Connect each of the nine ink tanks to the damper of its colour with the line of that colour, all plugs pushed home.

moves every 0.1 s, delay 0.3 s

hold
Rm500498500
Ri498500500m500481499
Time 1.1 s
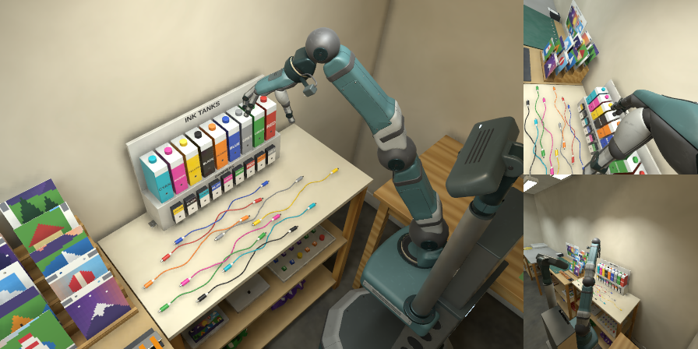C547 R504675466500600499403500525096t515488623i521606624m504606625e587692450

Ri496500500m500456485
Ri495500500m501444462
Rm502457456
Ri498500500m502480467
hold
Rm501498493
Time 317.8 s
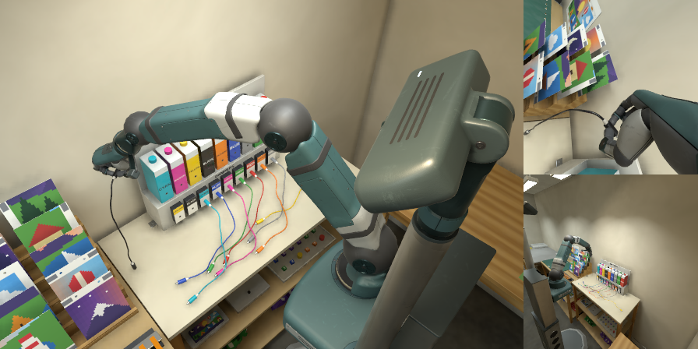C547 R403707444501598520401497516001t518535606i519557608m507546562e509625399

R499508501
R499507501
R500508501
R501508501
R507507505501499499500
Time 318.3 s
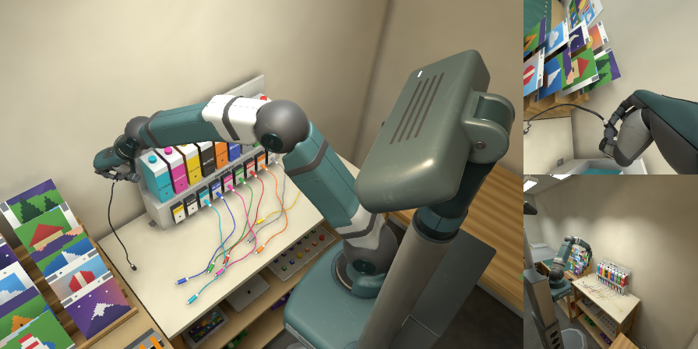C547 R403711444501598520401497516001t518535606i519557608m507546562e507627400

R515507510502499497500
R523510514503498496500
R528515517504497494500
R532519519505495493500
R535523520505494492500
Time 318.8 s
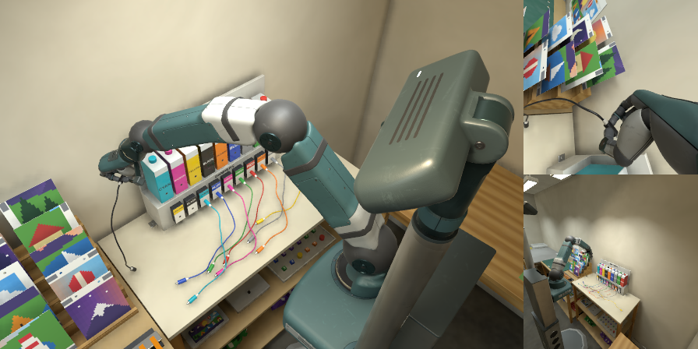C547 R406715447503598522401499515001t518535606i519557608m507546562e507627401

R538525520505493491500
R538527519505492490500
R537529517504492490500
R536530516504491490500
R534530515504490489500
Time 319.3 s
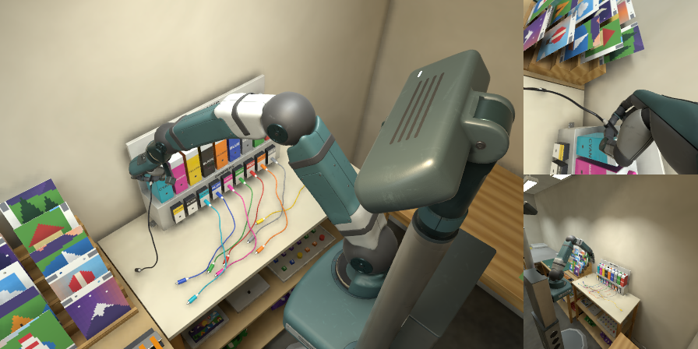C547 R424726457513594531401511506001t518535606i519557608m507546562e511626405

R532531513503490490500
R529532511503489490500
R524532509502488490500
R518531506502488491500
R514530503502488492500
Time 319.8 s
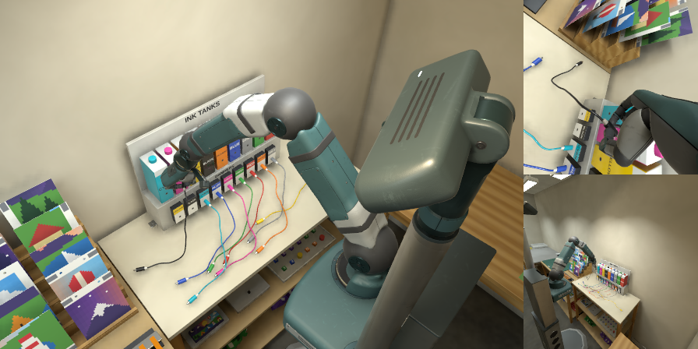C547 R443742465524588541405530491001t518535606i519557608m507546562e511628411

R511530501501488493500
R509530501501487493500
R508531501501487493500
R506532500500487493500
R503534499500487494500
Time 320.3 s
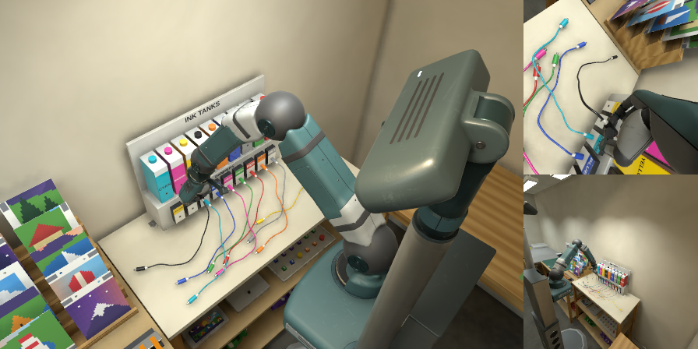C547 R453759468527582550416546471001t518535606i519557608m507546562e507635417

R500534498500488495500
R497531496500490496500
R493528496500491497500t500510497i503487490m500500501
R487520502500494498500
R483511510500497499500
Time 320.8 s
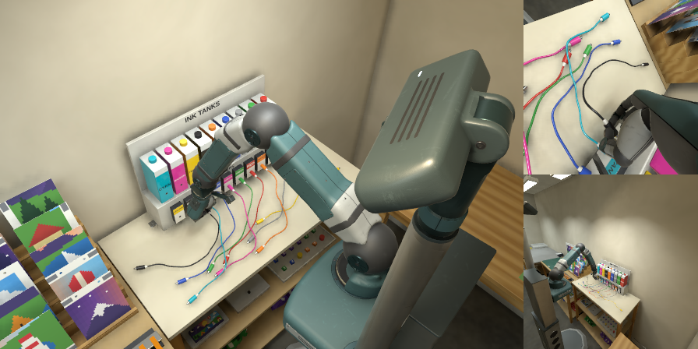C547 R455777468524578557432556453001t518535606i519557608m507546562e500647423

R484505512
R487502510t502514494i503485488
R493500505t502513494
Rt502511496i503487490
Rt501510496
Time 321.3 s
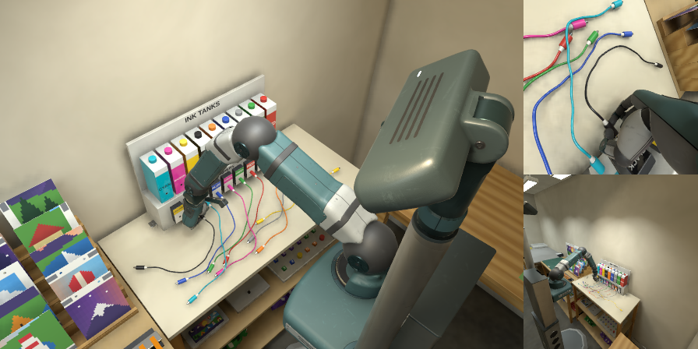C547 R449787471521578559439558446002t517535607i519557608m507546563e494658425

hold
hold
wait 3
R499502501497501496500
R498505502493502492500
R498505501492502490500
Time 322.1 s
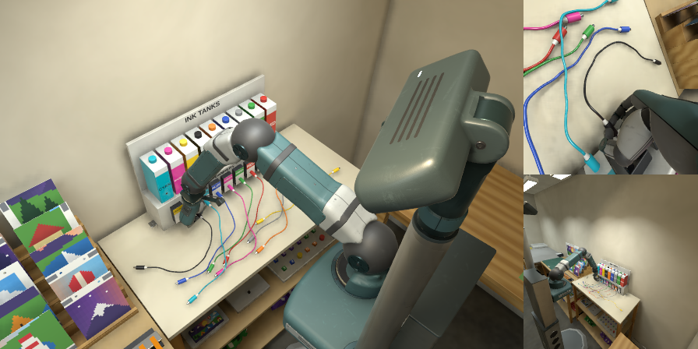C547 R447787472521577560438558446002t518535606i519557607m507546563e494659426

R499504500492502490500
R500502500493503490500
R501500500493503491500
R499500501
R497501503499500498500
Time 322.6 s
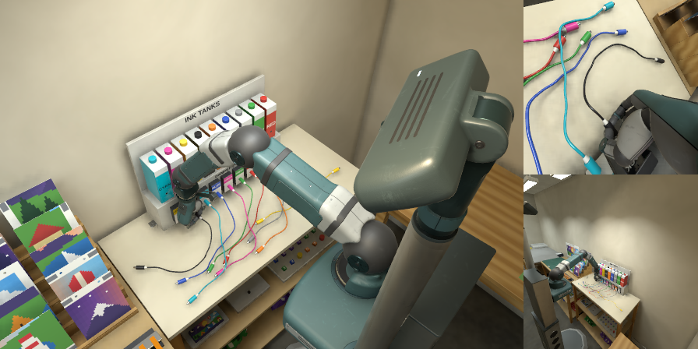C547 R447789472533580550445560442002t518535606i519557607m507546563e492667427

R496501504
R495501506500500500500
R494501507
R493500507
R493499507
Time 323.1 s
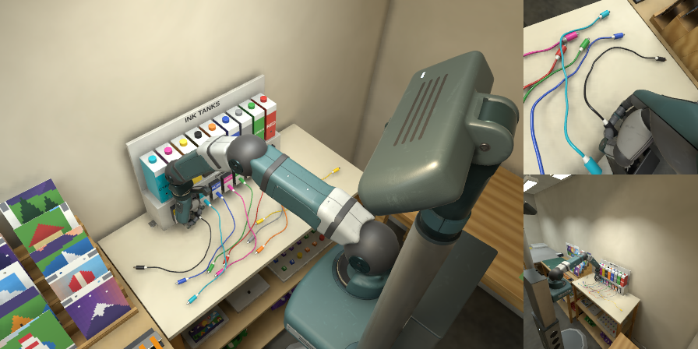C547 R447789472542580544449560439002t518535606i519557607m507546563e490674429

R492498508
R492497508
R496504504500500500500 B500500500
R496504504500500500500
hold
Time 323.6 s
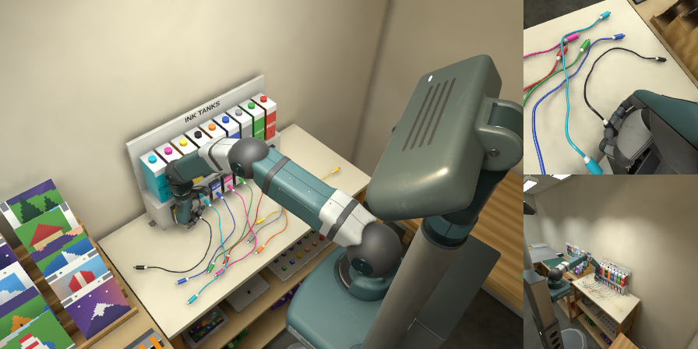C547 R447789472542580544449560439002t518535606i519557607m507546563e490675429

hold
R496504504
R498504501
R501503499
R503503496
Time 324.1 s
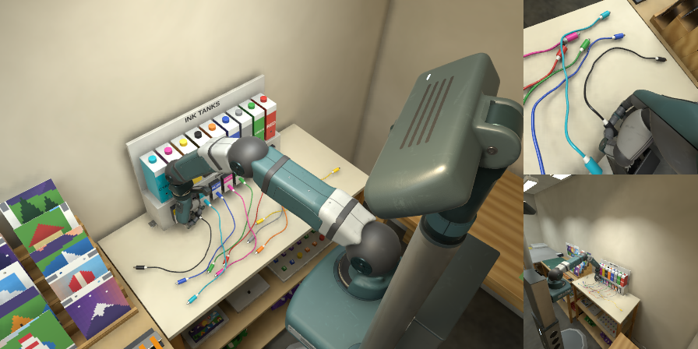C547 R447789472542580544449560439002t518535606i519557607m507546563e490674429

R505500495
hold
R501499499
hold
hold
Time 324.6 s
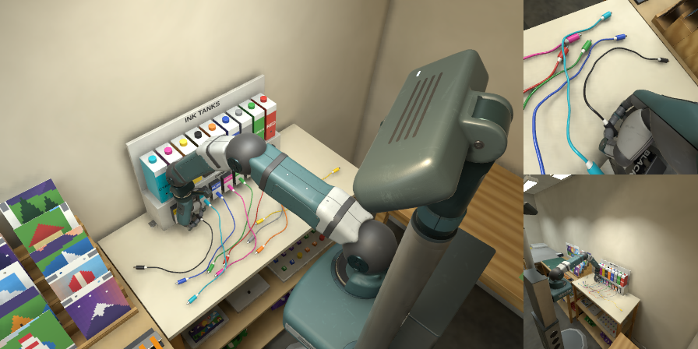C547 R448790471542580543449560439002t518535606i519557607m507546563e490672428

hold
R500499500501500501500
R500499501501500502500
R500499501502500502500
R500499501502500503500
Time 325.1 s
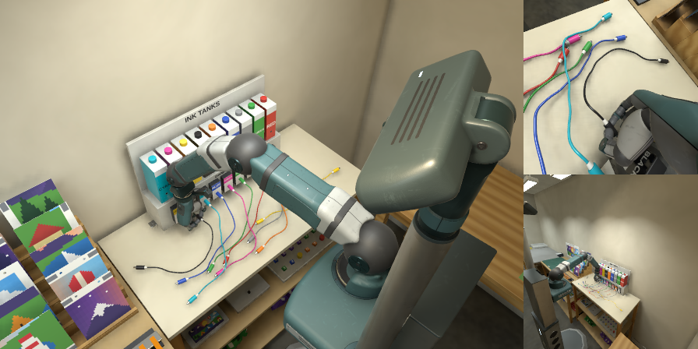C547 R448790470542580543449560439002t518535606i519557607m507546563e491672428

R500498501503500504500
R500498501503500504500
R500498501503500504500
R500498501503500504500
R500498501503500505500
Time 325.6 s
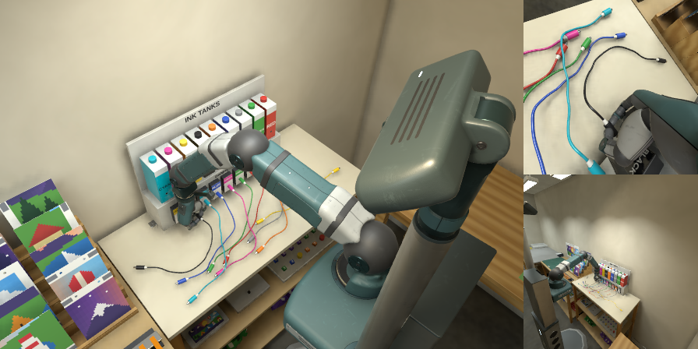C547 R448789471537580547446560441002t518535606i519557607m507546563e491668428

R499499501503500505500
R499499501503500504500
R500499500503500503500
R500498500502500503500
R500499500502500502500
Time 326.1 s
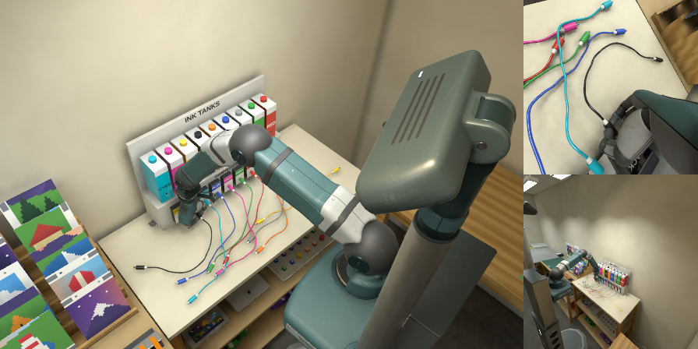C547 R447788472531580552441559445002t518535606i519557607m507546563e493664427

hold
R500500501
R500500500500500500500
hold
R500500500
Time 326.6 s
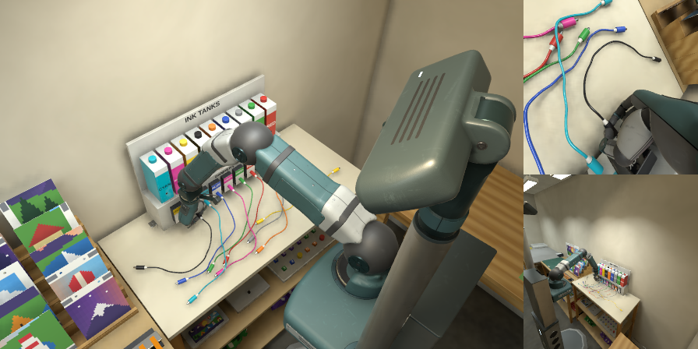C547 R447788472528579554439558447002t518535606i519557607m507546563e493662426

R498500503
R496501505
R495501506
R495500505
R497500503
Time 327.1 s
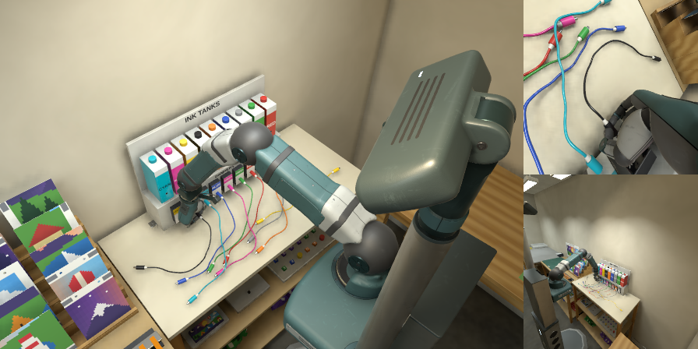C547 R447788473528579554439558447002t518535606i519557607m507546563e493662427

R498499502
R498498502t500512495i503486489
R498498502t501515493i504484487
R499497502t501518491i504482485
R499496502t502520489i505480483
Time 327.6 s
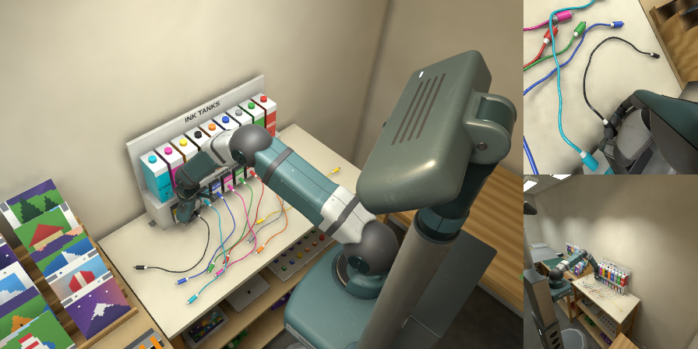C547 R445788474528579554439558447002t518535606i519557607m507546563e493664427

R499496502t502522487i505478480
Rt503524485i506476478
R498498502
R498499503501499501500
R497500503501498501500
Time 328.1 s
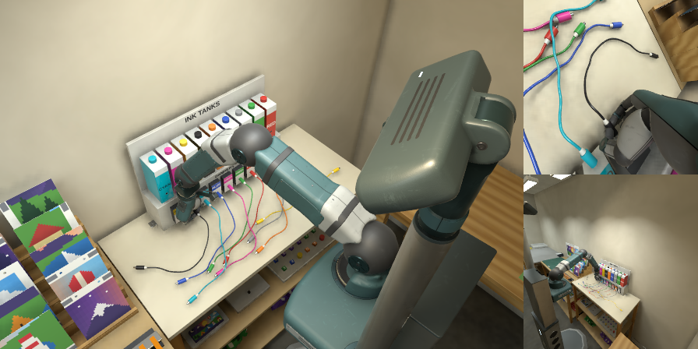C547 R445787475528579554439558447001t517535606i519557607m507546563e493664427

R496500503501498500500
R496499504501498500500
R497498505501497500500
R497497505501497500500
R496497505501498500500
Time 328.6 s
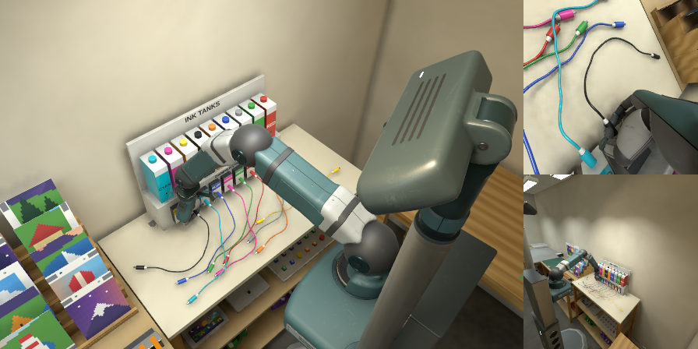C547 R445788475527579555440559445001t518535606i519557607m507546563e493664427

hold
R496497504501499501500
hold
hold
R498499502500500500500t501518491i504480485
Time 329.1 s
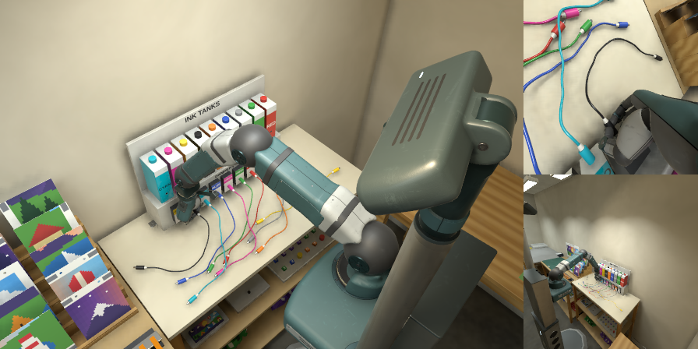C547 R444788476525578557443559443000t519536606i519557607m507546563e493665428

R500500500t500506498i501492496
R501500500t500499500i500501500
R501501499t500496501i500503500
R503501496500502501500
R505501492501503502500i500502500
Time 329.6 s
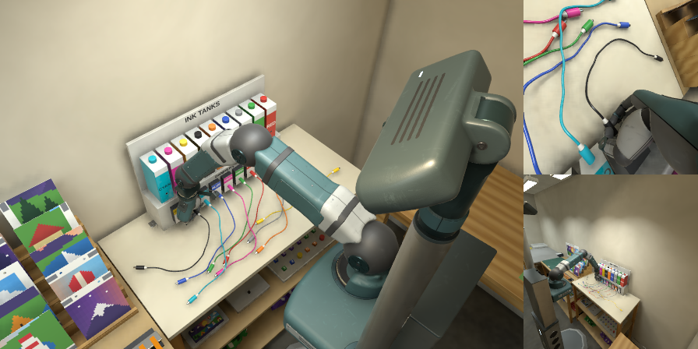C547 R445788476524578558443559443001t518535606i518557608m507546563e493664427

R506501490501503502500t501499500
R506500491501503502500t501500499
R503500495
R501500498t499501500i499502500m500499505
R500500499500500500500t499500500m500499506
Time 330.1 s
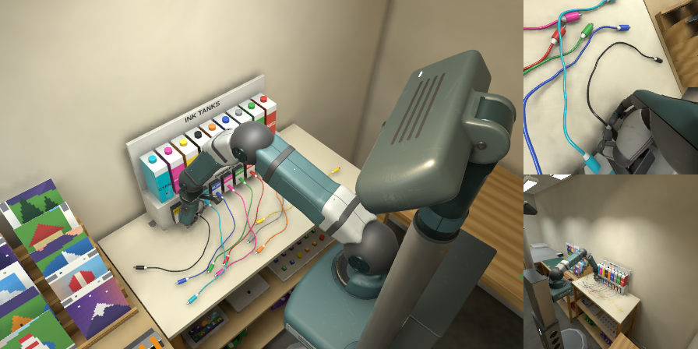C547 R447788472524578557439558446007t519532607i519560608m507546563e493662426

Rm500500506
R500500500t499505500i501495500m500499508
hold
hold
Rt500497500i501495500
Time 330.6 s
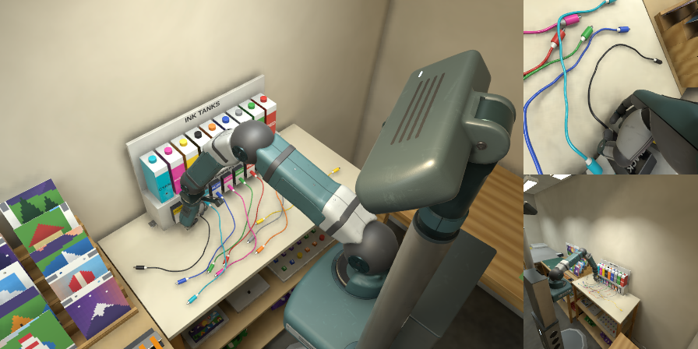C547 R447788471524578557438558447007t518532606i518562608m507545569e494661426

Ri500495500
Ri500495500
Rt500501499i500499499
Rt500505498i500497498m500500498
Rt500508497i501495496m500500497
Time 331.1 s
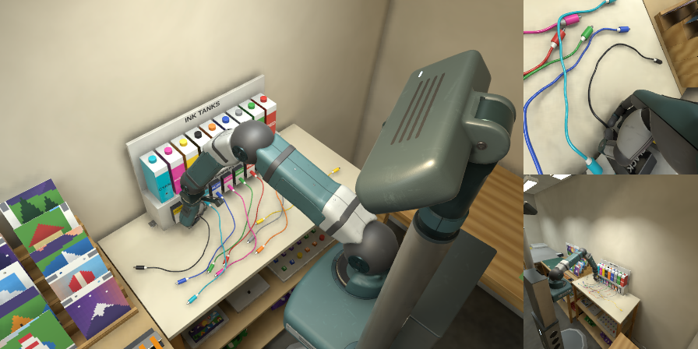C547 R447788471524578557438558447001t518533606i519554608m507544574e494661426

Rt501509497i502493496m500500497
Rm500500497
Rt501509496i501492496m500500497
Rm500500497
Ri500492496m500500497
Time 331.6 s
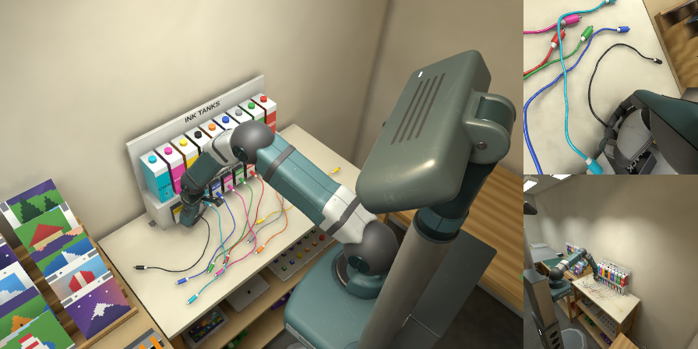C547 R447788471524578557438558447000t518536606i520552607m507544571e494661426

Rt501509496m500500497
hold
Rm500500497
Rt501511494i502490493m500500497
R499497502t502516491i503486490m500501498
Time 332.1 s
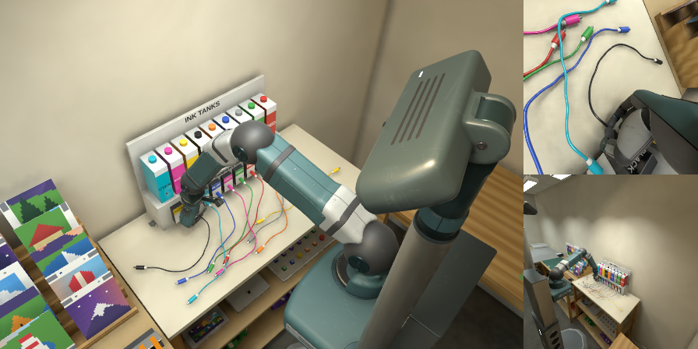C547 R447788471524578557438558447000t517536606i519552608m507544567e494661426

R499496503i503485489m500501498
R497496504
R495497506t502514492i503486491
R493498507t501511494i502489493
R491498509t501508496i502491495m500500502
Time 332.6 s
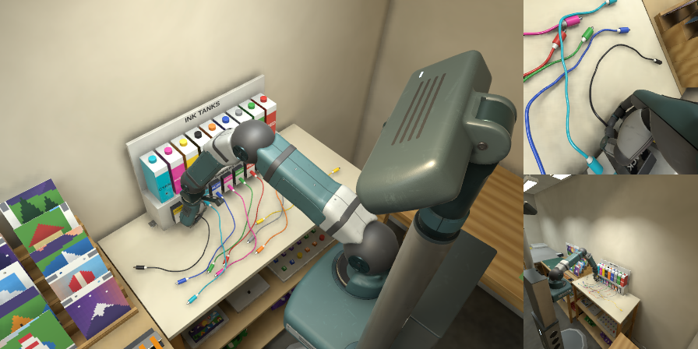C547 R448788471524578557438558447000t518538606i519552608m507545563e494660426

R490497510
R490497510t499509496m500499503
R491498509
R491497510t498510495i502489492
hold
